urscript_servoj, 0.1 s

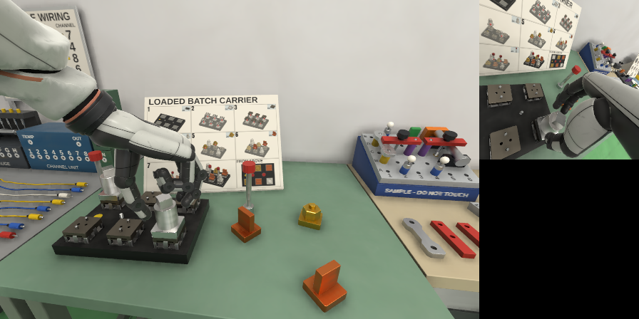R joints -28 -18 128 -60 74 67, 464 79 936, 0 0 -100, 74 -68 0, 54, tips 22 29 177, 34 104 178, 9 104 178, -14 56 90, -31 56 82. Torso joints 362. Base. Camera 127 -115 1180, 91 13 -40, 14 -99 -1
servoj([-0.4866, -0.3069, 2.2272, -1.0537, 1.2851, 1.1618])
rq_move(154)
set_thumb([0.022, 0.029, 0.177])
set_index([0.034, 0.104, 0.178])
set_middle([0.009, 0.104, 0.178])
set_ring([-0.014, 0.056, 0.090])
set_little([-0.031, 0.056, 0.082])
set_torso([0.362])
set_base([0.000, 0.000, 0.0000])

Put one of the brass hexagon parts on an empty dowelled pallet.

servoj([-0.4807, -0.3287, 2.1686, -1.0546, 1.3606, 1.0722])
set_ring([-0.014, 0.056, 0.092])
set_little([-0.030, 0.056, 0.084])
set_base([0.000, 0.000, -0.0001])
